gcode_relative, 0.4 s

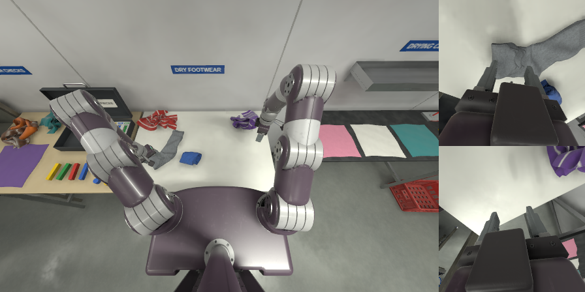R 471 -226 1013, 1 0 -100, 94 -35 1, 60. L 376 383 915, 23 -9 -97, 58 -78 21, 60. Base. Head 0 60. Camera 10 1 1691, 50 0 -87, 0 -100 0

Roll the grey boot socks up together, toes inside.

T2 G91 G1 X-8.8 Y17.2 Z-13.8 A2.9 B2.1 C0.0 S51.0
